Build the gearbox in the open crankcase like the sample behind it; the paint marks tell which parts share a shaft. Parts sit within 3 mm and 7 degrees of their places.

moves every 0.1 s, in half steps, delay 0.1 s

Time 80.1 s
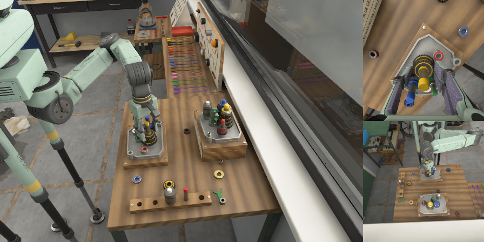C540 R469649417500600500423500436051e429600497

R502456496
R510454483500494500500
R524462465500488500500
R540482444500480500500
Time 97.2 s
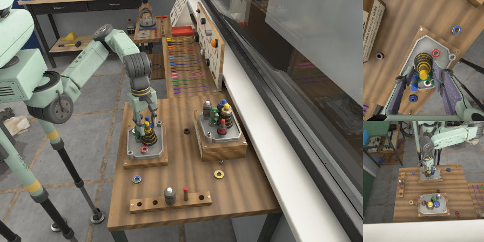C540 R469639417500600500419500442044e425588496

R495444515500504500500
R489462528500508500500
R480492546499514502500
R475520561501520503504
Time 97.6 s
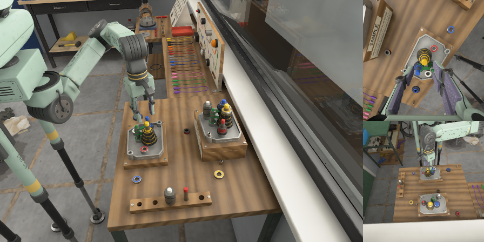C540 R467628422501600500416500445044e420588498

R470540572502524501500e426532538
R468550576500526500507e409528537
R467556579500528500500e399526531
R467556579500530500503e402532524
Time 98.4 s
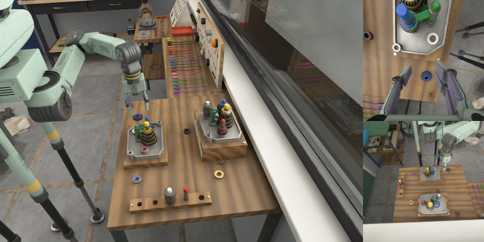C540 R454650455500600499401500483055e381604510

R474550559502522501500e439552502
R480544546502518501500
R488534530
R494524517
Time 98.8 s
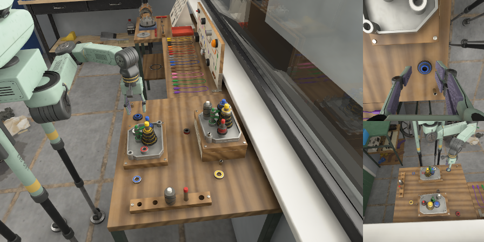C540 R449660467500600499400500498055e371614510

R497512507
hold
hold
hold
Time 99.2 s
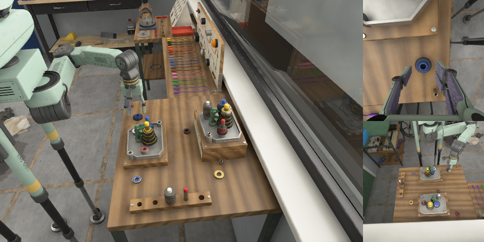C540 R448662468500600500400500498055e370615510

R501512498
R501526498
R500528500
R500524500
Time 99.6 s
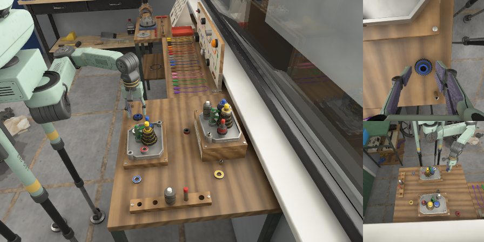C540 R449667468499600500400499498055e370617510

R500516500
R500508500501502498480
R500504500
R500502500500500500500
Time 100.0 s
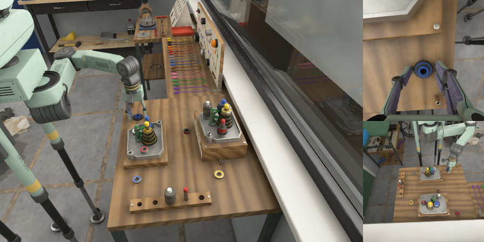C540 R449669468500600500400500499051e369618510

hold
hold
hold
hold
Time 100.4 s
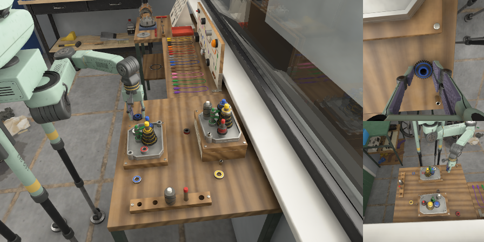C540 R449669468500600500400500499041e369618510

hold
R502476496500500500490
R504448491500502500500
R511426477500512500500e527438500
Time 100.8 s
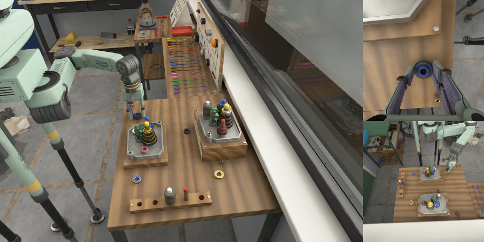C540 R449664467500600500400500499041e370615510

R519414460500522500500e542414496
R529412443500528500500e564422495
R535422432499530502500e582442495
R538432425499530502500
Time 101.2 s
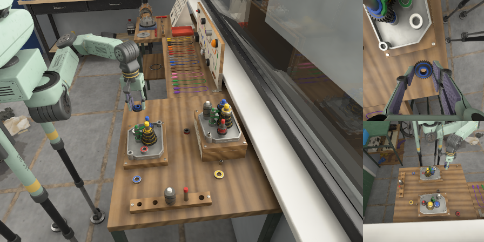C540 R455646456500600501402500518041e383599509

R541436418498530499500
R541444418498528499500
R541448418498528499500
R538462425500526500500
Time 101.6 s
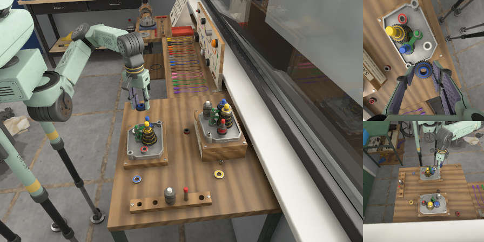C540 R463633437500600500408500539041e405589504

R531480440500520500500
R519504460498512499500
R510518478
R503516493
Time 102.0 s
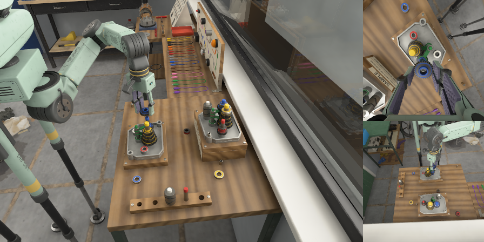C540 R468632428500600500413500549041e416587500

hold
hold
hold
R500504500
R500510500
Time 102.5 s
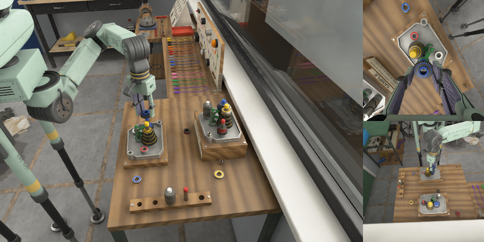C540 R468633428500600500412500548041e416588500

R499514502
R499514502
R500516500
R500520500
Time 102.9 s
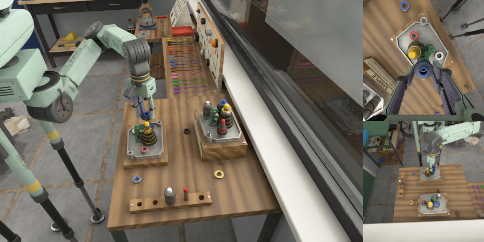C540 R468636428500600500412500548041e416589500

R500526500
R500530500e499506502
R500526500
R500520500
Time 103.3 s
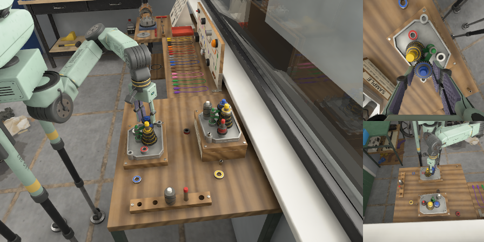C540 R468642428500600500412500548040e416591501

R500516500
R500510500
R500506500
hold
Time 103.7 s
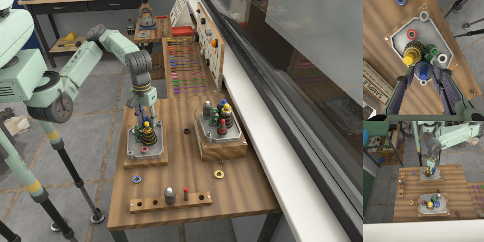C540 R468645428500600500412500548040e416592501

hold
R500502500500502500510
R500502500500502500508
hold
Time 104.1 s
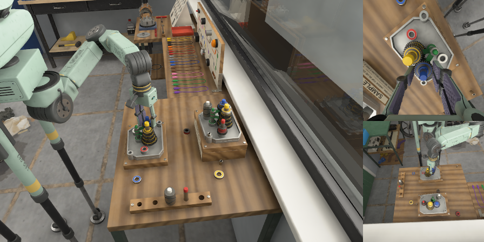C540 R468645428500600500413500549046e416592501

hold
hold
hold
R500478500
R500454500
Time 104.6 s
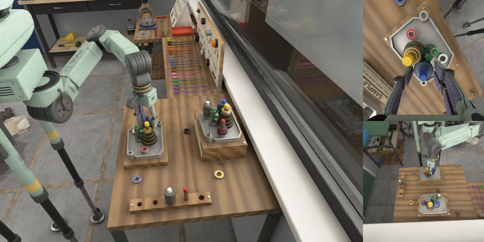C540 R468644428500600500413500549049e416592501

R500434500
R503424499
R516434490
R535456477500498500500
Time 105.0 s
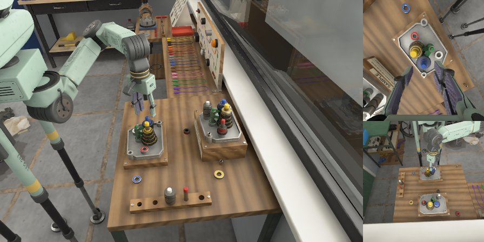C540 R469629427500600500413500549049e417585498

R556484462
R572504452502498501500
R580518448500496500500
R584526445
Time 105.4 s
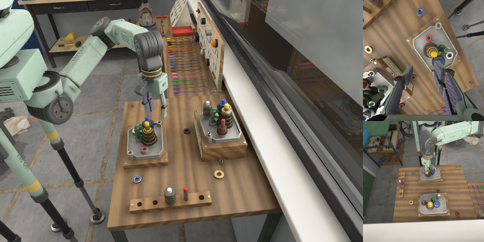C540 R484628417499600500412499547049e431582489

R584530445e582520448
R581530446501498498500e582536448
R582532444501496498500e576532443
R584532445499496497497
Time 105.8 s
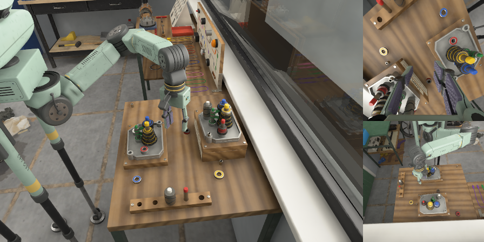C540 R502635405499600500411499545049e449587476

R584534445499496497500
R581538446
R581544446499498497500
R578548449499496497500
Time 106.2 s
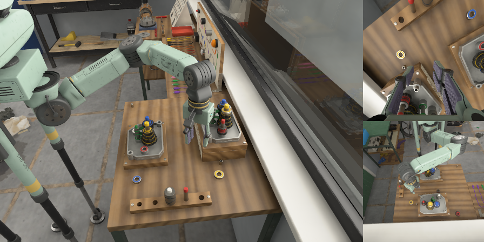C540 R519642393499600500410499543046e462592461

R570556456
R561564460501498498500
R544566472
R527558482499498497500
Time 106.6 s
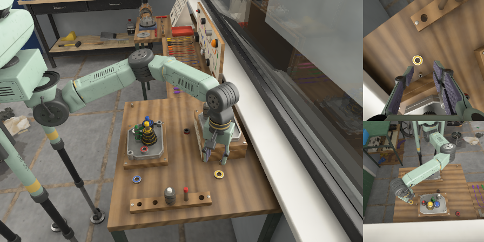C540 R532655384498600500409498542046e470600448

R512546493
R506530496
R503516499
R500506500
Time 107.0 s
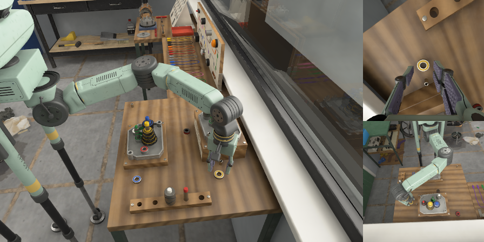C540 R534662383499600500409500541046e471603447

hold
hold
R500512500
R500524500
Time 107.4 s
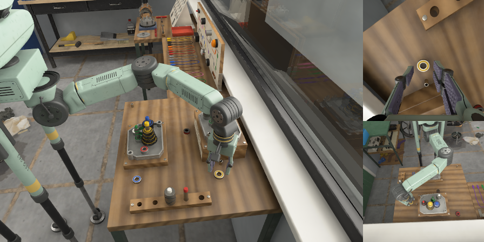C540 R534663383500600500409500541046e471604448

R500530500
R500524500
R500514500
R500508500500500500481
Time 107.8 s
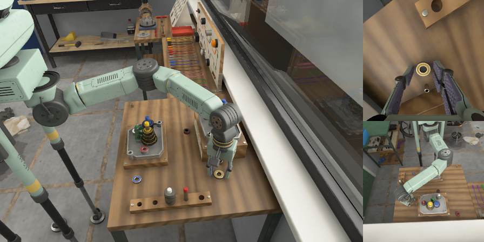C540 R534668383500600500409500541046e471606448

R500506500
hold
R500502500
hold
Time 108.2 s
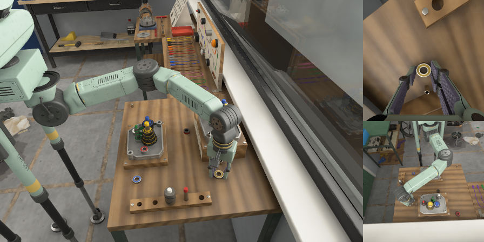C540 R534669383500600500409500541033e471607448

hold
hold
R500500500500500500490
hold
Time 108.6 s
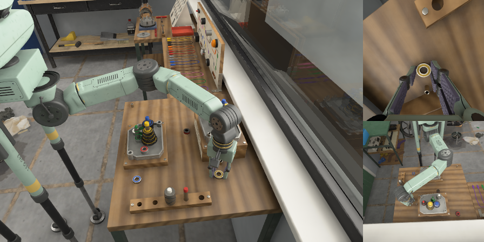C540 R534669383500600500409500541033e471607448

hold
R495480502
R488458503
R468442507501496498500
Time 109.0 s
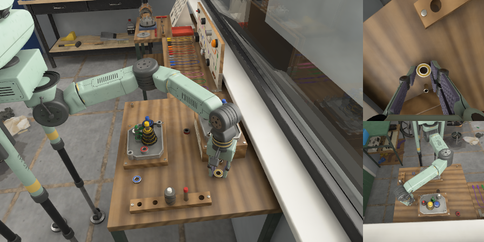C540 R533665384500600500409500541032e470604449

R447436510500494500500
R429440515499494502500
R418444518499494502500
R412450522501494503500
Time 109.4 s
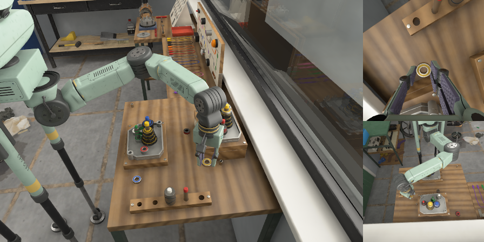C540 R519652387501600499407501537032e464596459

R408454525501494503500
R411456528501494503500
R415456535499494502500
R418456543499494502500
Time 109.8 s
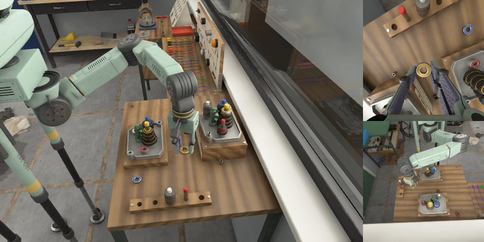C540 R499642393501600500405501533032e454589471

R419456548501494503500
R423454554501494503500
R428454559501494503500
R431460560499494502500
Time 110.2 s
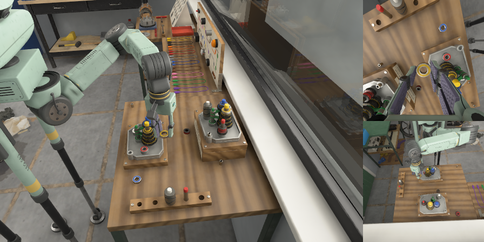C540 R483632405501600500404501528032e440584483

R435466558499494502500
R445480551501494503500
R456496541
R472512526
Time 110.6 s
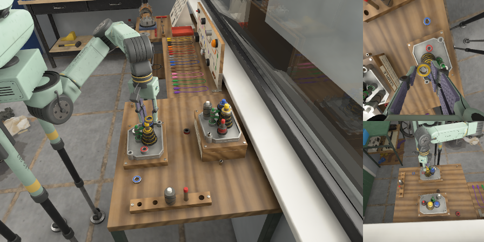C540 R471628416500600500403500525032e427584493

R488518512500500500500
R496514503
hold
hold
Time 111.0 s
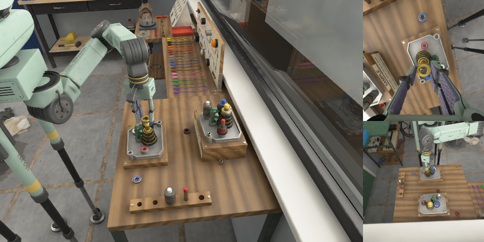C540 R469631417500600500403500525032e425586495

hold
R502502501
R502506501
R502508501
R500508500
R500508500
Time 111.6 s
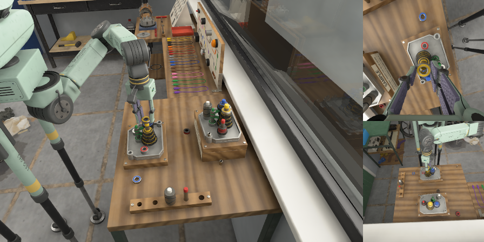C540 R469632417500600500403500525032e426587495

R500510500
R500510500
R500508500
R500506500
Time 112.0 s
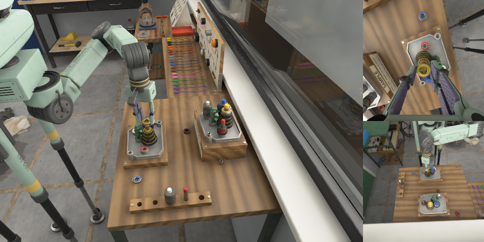C540 R469634417500600500403500525032e426588495

hold
hold
R500500500
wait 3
R500500500500500500510
R500500500500500500507
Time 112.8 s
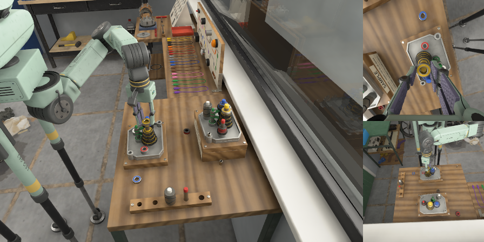C540 R469634417500600500403500525033e426588495

hold
hold
R500498500
R500492500
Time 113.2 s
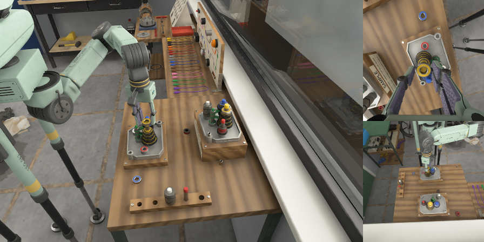C540 R469634417500600500403500525040e426587495

R499488502
R497490501
R498492499
hold
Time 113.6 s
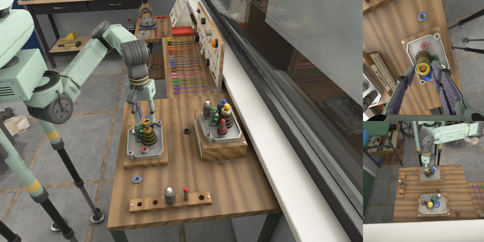C540 R469632417500600500403500525040e425587495

hold
R500500500500500500481
hold
hold
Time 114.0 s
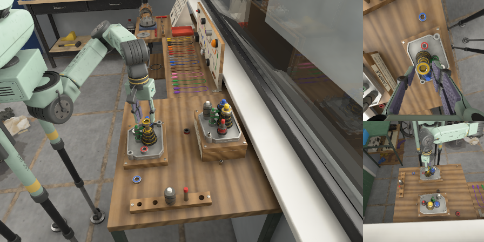C540 R469632417500600500403500525036e425586495

hold
hold
hold
R500502500
R500508500
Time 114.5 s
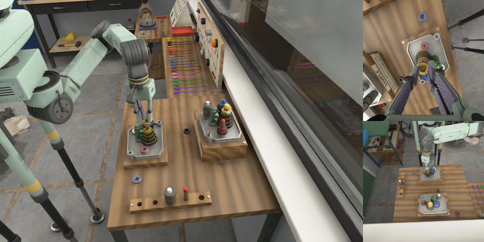C540 R469632417500600500403500525021e425587495

R500514500
R500516500
R499524502
R500528500
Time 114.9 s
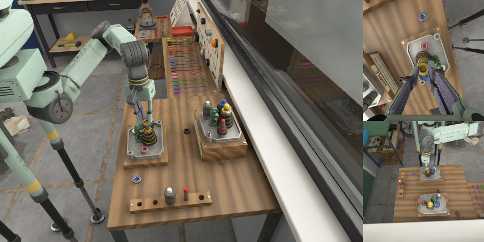C540 R469633417501600500403501525021e425587495

R500532500
R501536503
R501540503
R500540500
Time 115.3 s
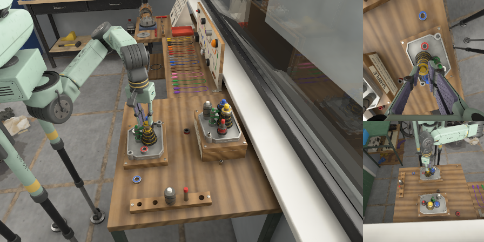C540 R469636417501600500403501525021e426589496

R500538500
R499538502
R499538502
R499534502
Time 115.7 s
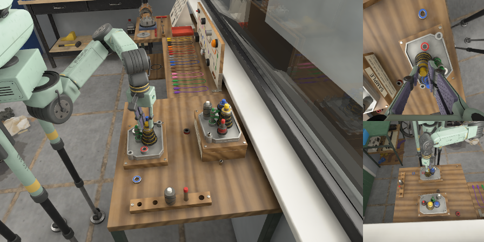C540 R469640417501600500403501525021e426590496

hold
hold
R502494501501500503504
R500458500
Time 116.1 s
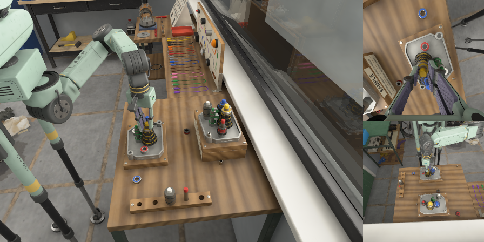C540 R469640417501600500403501525021e426590496

R497438492
R493444481
R492478461
R490512442499500502508
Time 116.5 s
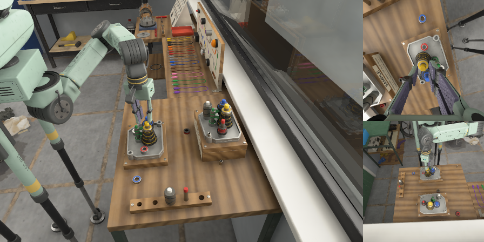C540 R468629414501600500403501525025e428584492

R485536429e556504467
R482552422500500500512e572522461
R483562419e571518454
R485566420498500499506e566516450
